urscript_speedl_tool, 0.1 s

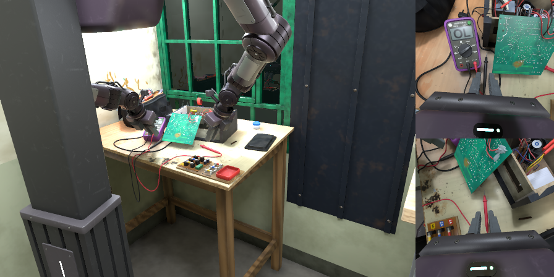R -12 449 1134, -35 87 36, 72 0 70, 17. L -242 449 1213, 27 82 51, 88 0 -47, 17. Base. Camera 509, -2 37 93, 100 5 0

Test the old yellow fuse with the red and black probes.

speedl(in_tool([-0.055, 0.005, 0.078, 0.00, 0.00, 0.00]), a=5) # right
rq_move(216) # right
speedl(in_tool([-0.052, 0.008, 0.078, 0.00, 0.00, 0.00]), a=5) # left
rq_move(215) # left
set_base([0.000, 0.000, 0.00])
